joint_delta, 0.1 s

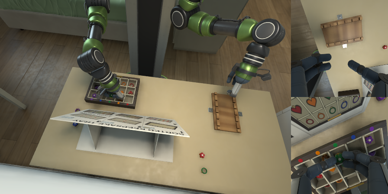R joints -10 -19 113 30 -77 117, 354 -132 37, -3 -10 -99, -33 -94 10, 12, tips 0 -15 129, 12 14 131, -12 14 130. L joints 46 -17 133 35 -94 126, 323 379 171, 0 0 -100, 95 -30 0, 36, tips 0 27 129, 12 -26 131, -12 -26 131. Torso joints 686. Base. Camera 716 54 730, -48 -3 -88, -11 99 3

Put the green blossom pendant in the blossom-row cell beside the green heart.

R505502489507502494488t500502499i500497498m500498499 L500500500500500500501t500499500i500500500m500500500
